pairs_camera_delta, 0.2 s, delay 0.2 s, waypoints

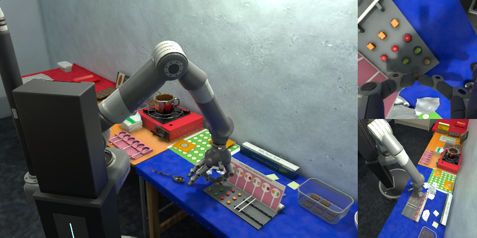R 163 277 1361, -3 89 46, -100 -3 0, 6, tips 0 -17 158, 30 113 166, 0 12 160, -30 113 166. Base. Camera 917, -1 -89 -46

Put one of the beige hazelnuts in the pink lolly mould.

position x=-50 y=-49 z=+31 rotation rx=+0.0 ry=-0.4 rz=-0.2 grip=-4 thumb thumb_x=+0 thumb_y=+2 thumb_z=-1 index index_x=+0 index_y=+0 index_z=+0 middle middle_x=+0 middle_y=-2 middle_z=-1 ring ring_x=+0 ring_y=+1 ring_z=+0 | base forward=+0 left=+0 turn_left=+0.0
